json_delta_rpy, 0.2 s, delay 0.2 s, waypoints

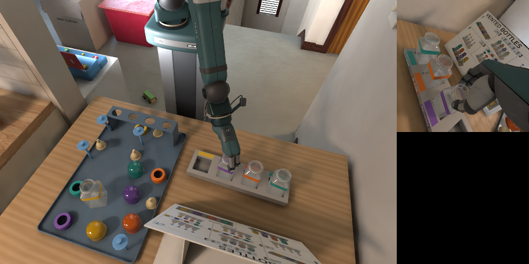R 559 335 122, -1 9 -100, 90 43 3, 33, tips 11 20 124, 21 68 124, 3 70 125. Base. Camera 983 313 812, -59 -12 -80, -22 97 2

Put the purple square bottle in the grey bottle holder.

{"arm": {"position": {"x": 0.4, "y": -1.9, "z": 6.0}, "rotation": {"roll": -0.2, "pitch": 0.3, "yaw": -0.1}, "grip": 0.20, "thumb": {"thumb_x": 5.6, "thumb_y": 29.6, "thumb_z": -9.0}, "index": {"index_x": -0.6, "index_y": -16.0, "index_z": -5.3}, "middle": {"middle_x": 0.8, "middle_y": -11.2, "middle_z": -3.2}}, "base": {"forward": -0.1, "left": 0.0, "turn_left": -0.1}}
